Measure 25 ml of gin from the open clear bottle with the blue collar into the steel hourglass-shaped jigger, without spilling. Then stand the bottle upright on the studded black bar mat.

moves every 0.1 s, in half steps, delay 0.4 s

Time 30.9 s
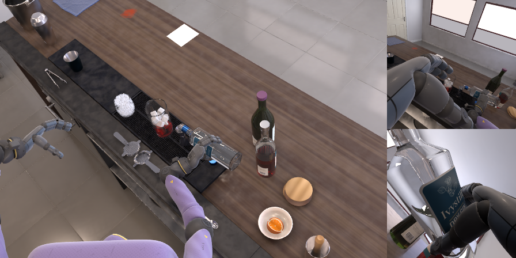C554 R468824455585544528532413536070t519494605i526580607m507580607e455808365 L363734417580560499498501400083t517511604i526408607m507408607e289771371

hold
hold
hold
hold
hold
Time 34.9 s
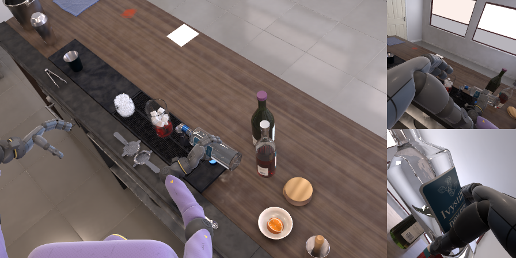C554 R468824455585544528532413536070t520494605i526580607m507580607e455808365 L363734417580560499498501400083t517511604i526408607m507408607e289771371

R500492496
R500492496499500498500
hold
hold
hold
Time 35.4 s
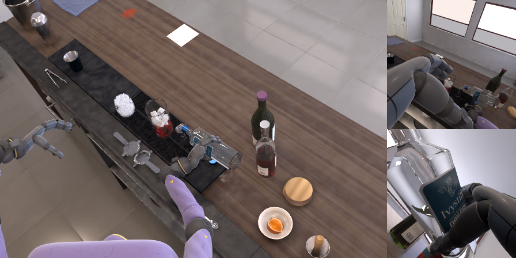C554 R468824455585544528532413536070t519494605i526580607m507580607e455808365 L363734417580560499498501400083t517511604i526408607m507408607e289771371

hold
hold
hold
hold
hold
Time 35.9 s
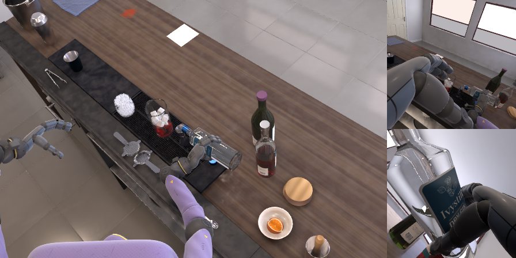C554 R468824455586543528532413537070t519494605i526580607m507580607e455808365 L363734417580560499498501400083t517511604i526408607m507408607e289771371

hold
hold
hold
hold
hold
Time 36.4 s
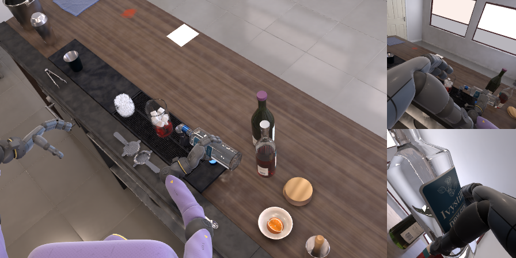C554 R468824455586543528532413537070t519494605i526580607m507580607e455808365 L363734417580560499498501400083t517511604i526408607m507408607e289771371

hold
hold
hold
hold
hold
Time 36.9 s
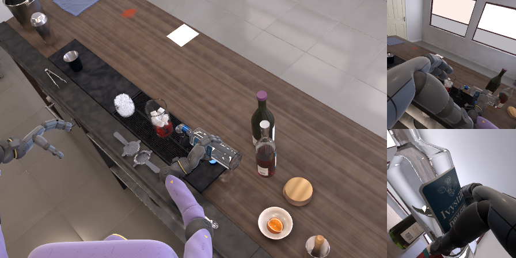C554 R468824455586543528532413537070t519494605i526580607m507580607e455808365 L363734417580560499498501400083t517511604i526408607m507408607e289771371

hold
hold
hold
hold
R500492496
